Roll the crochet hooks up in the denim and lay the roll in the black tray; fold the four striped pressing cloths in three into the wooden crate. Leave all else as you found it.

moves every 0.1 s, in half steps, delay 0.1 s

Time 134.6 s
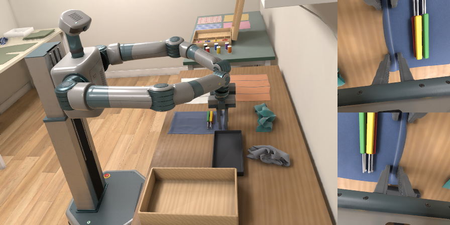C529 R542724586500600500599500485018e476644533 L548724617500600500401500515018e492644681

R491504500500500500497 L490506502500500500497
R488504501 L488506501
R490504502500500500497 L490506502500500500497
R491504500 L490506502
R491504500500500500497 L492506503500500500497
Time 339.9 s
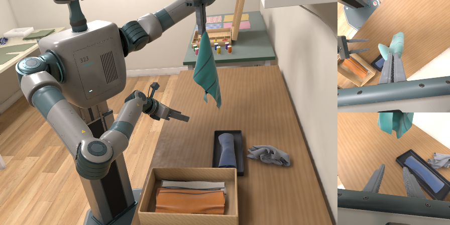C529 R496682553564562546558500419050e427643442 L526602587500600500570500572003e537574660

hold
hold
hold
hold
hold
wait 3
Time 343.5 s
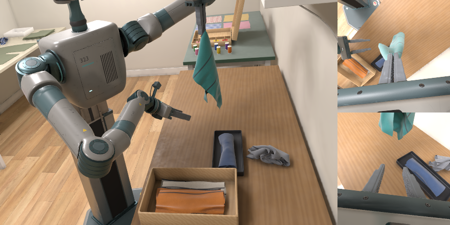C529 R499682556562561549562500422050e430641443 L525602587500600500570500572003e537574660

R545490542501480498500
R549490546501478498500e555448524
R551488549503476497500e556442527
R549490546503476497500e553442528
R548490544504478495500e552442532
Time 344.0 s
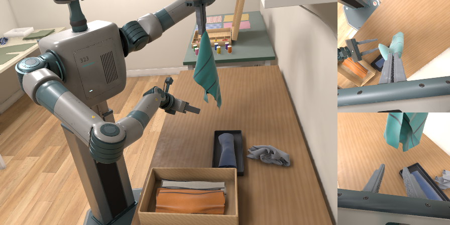C529 R510680567554560560574501433050e441630449 L526602587500600500570500572003e537574660

R543490541504480495500
R538490537504484495500
R528492526504488495500
R519494517502492496500
hold
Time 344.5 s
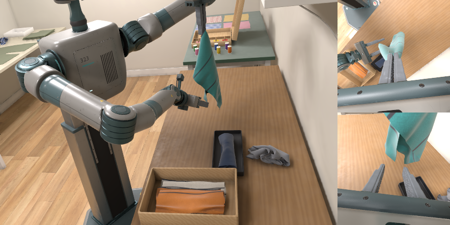C529 R518679574548556567581500442050e448622454 L526602587500600500570500572003e537574660

R500496504
hold
R497498501
hold
hold
hold
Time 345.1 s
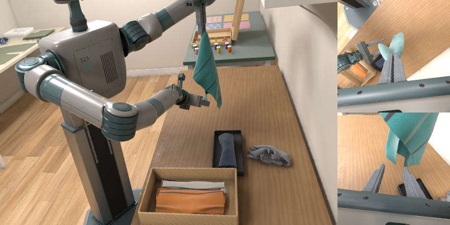C529 R519679574547556568582500443050e449620455 L526602587500600500570500572003e537574660

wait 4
R501500507
R506502516
R513506530
R517508540
R521510547
R523510547
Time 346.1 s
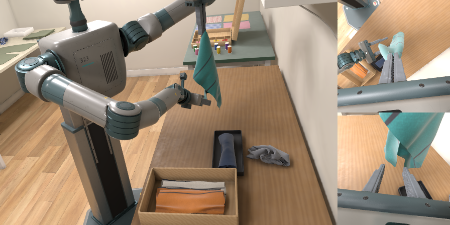C529 R522680580547556568582500443050e453623461 L526602587500600500570500572003e537574660

R519508537
R512504527
R504502515
R501500507
hold
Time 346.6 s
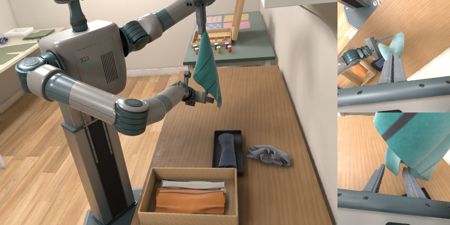C529 R526682587547556568582500443050e456625467 L526602587500600500570500572003e537574660

R497498501500500500488
hold
hold
hold
R496498500500498500487
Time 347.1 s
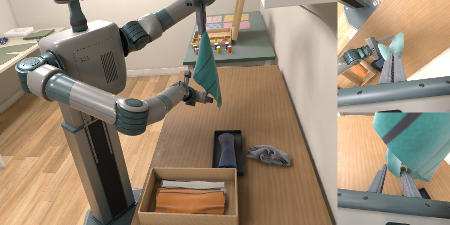C529 R526682587547556568582500443038e456624467 L526602587500600500570500572003e537574660

hold
hold
hold
hold
R497496501501502498490
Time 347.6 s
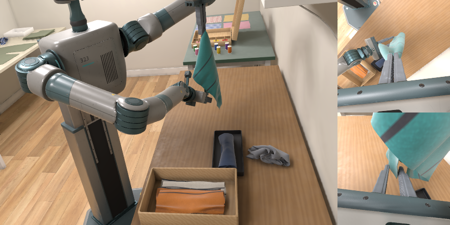C529 R526682587547556568583500444025e457623467 L526602587500600500570500572003e537574660

R497496501501502498490
R497498501500500500500
R496498498500500500497
hold
hold
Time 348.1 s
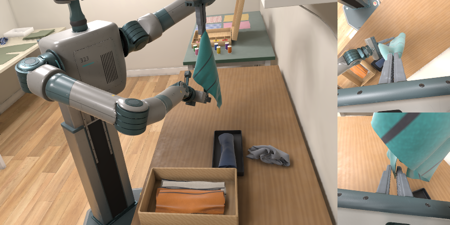C529 R526682587547556568582500443012e456624467 L526602587500600500570500572003e537574660

hold
hold
R497498501500500500494
R497498501500500500494
R497498501500500500495
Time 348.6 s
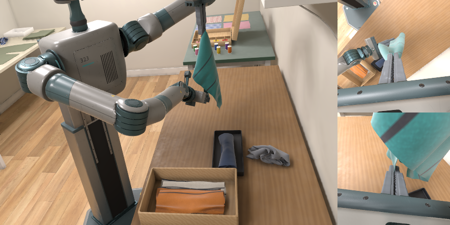C529 R526682587547556568582500443002e456624467 L526602587500600500570500572003e537574660

hold
hold
hold
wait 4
R495496496 L497498501499496497500
R494496493 L497500501499492497500
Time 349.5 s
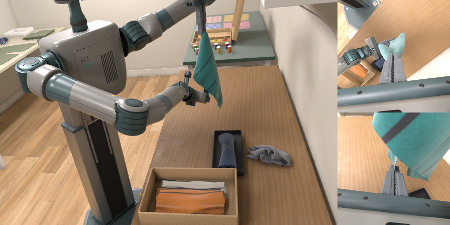C529 R526682587547556568582500443002e456624467 L526602587500600500570500572003e537574660

R491492485 L500502500500482500500
R488490477497498501500 L502504501500474500500
R485488469 L505506502500464500500
R483486464 L507508503500458500500
R480482461499500502500 L507510503500450500500
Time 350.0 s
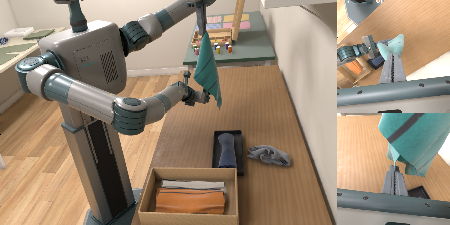C529 R524680582547557568583500444002e455620463 L527603587500600500556500583003e537576661

R478480455497500503500 L508510501500446500500
R477478453497498503500 L510512502500440500500
R476480450497498503500e488434468 L510512502500438500500
R476478450497498503500e484434467 L511514505501436498500
R476476450497498503500e484436471 L509514504501436498500
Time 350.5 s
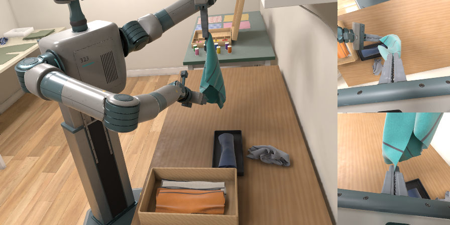C529 R520676572545559567583500444002e451610455 L530606587500600500515500599003e537578662

R477476453497498503500e484436473 L509514504501438498500
R478476455497498503500e486434476 L508514501498440499500
R478476457495498502500e485428480 L508514501498440499500
R478474457494498504500e488422488 L506516501500440500500
R476470456494498504500e485412489 L506516501500438500500
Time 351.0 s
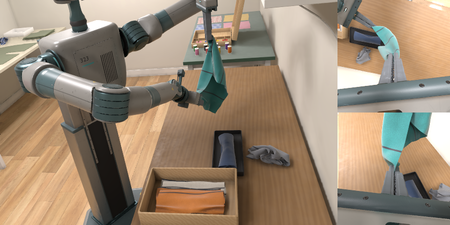C529 R516672561543562565583500445002e447597448 L532610588500600500468500595003e536580664

R475468454493500506500e485402495 L506518501500436500500
R473468453493500506500e484392502 L506520501500434500500
R474468456493498506500 L506520501500436500500
R481476470494498504500 L504512502501454498500
hold
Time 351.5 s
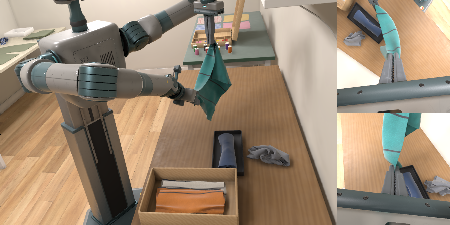C529 R512665551541567563584500445002e443576448 L535615588500600500427500568003e536582665

hold
hold
L496498498500500500500
hold
hold
